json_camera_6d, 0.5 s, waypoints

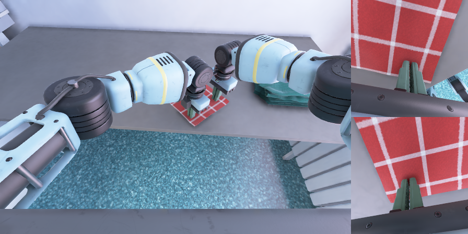R 175 -86 677, 0 58 82, -62 -64 46, 4. L 63 -12 625, 0 57 82, 61 65 -46, 4. Base. Head 0 54. Camera 1265, 0 -58 -81
{"right": {"position": [0.175, -0.086, 0.677], "rotation": [-0.786, 0.504, -0.358, -0.618, -0.641, 0.456], "gripper": 0.004}, "left": {"position": [0.063, -0.012, 0.625], "rotation": [0.795, -0.497, 0.349, 0.607, 0.650, -0.457], "gripper": 0.004}, "base": [0.000, 0.000, 0.000], "head": [-0.001, 0.951]}

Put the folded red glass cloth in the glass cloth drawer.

{"right": {"position": [0.106, -0.009, 0.626], "rotation": [-0.978, 0.170, -0.124, -0.211, -0.796, 0.568], "gripper": 0.007}, "left": {"position": [-0.035, 0.014, 0.609], "rotation": [0.982, -0.155, 0.111, 0.191, 0.805, -0.562], "gripper": 0.007}, "base": [0.000, 0.000, 0.000], "head": [-0.001, 0.950]}
